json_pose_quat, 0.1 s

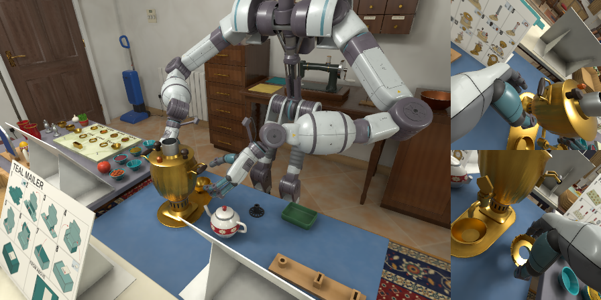R 612 -221 29, -1 0 -100, 99 16 -1, 89, tips 22 4 154, 30 114 155, 6 114 154. L 675 87 132, 23 -85 -46, -78 -45 44, 77, tips 21 -10 154, 30 -106 154, 6 -107 154. Base. Camera 1222 633 662, -66 -57 -49, -64 77 -4
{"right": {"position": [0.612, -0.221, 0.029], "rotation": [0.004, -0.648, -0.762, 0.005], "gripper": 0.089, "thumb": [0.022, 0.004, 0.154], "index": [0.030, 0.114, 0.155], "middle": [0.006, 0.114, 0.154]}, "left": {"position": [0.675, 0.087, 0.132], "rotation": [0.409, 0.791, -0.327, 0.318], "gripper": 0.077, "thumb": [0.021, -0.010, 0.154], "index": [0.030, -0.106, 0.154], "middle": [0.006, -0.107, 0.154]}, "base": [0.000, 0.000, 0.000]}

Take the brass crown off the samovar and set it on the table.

{"right": {"position": [0.617, -0.221, 0.004], "rotation": [0.001, -0.649, -0.761, 0.003], "gripper": 0.075, "thumb": [0.022, 0.019, 0.154], "index": [0.030, 0.103, 0.155], "middle": [0.006, 0.110, 0.154]}, "left": {"position": [0.673, 0.077, 0.131], "rotation": [0.453, 0.770, -0.275, 0.355], "gripper": 0.078, "thumb": [0.021, -0.008, 0.153], "index": [0.030, -0.107, 0.154]}}
